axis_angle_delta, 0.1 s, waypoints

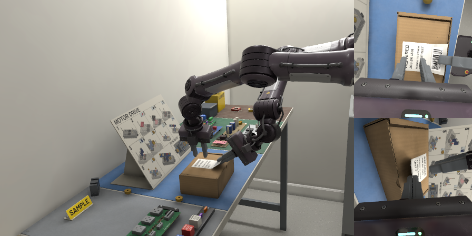R 562 -4 96, 82 0 -57, 57 0 82, 0. L 638 7 121, 0 -35 -94, -100 0 0, 28. Base. Camera 210 1130 616, 40 -87 -28, -92 -39 -8

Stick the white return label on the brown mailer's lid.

right position: 0.0 0.0 0.0; rotation: -0.59 0.07 0.81 0.7
left position: 0.0 -1.1 -1.9; rotation: 0.78 0.06 -0.62 0.6
base: 0.0 0.0 0.0
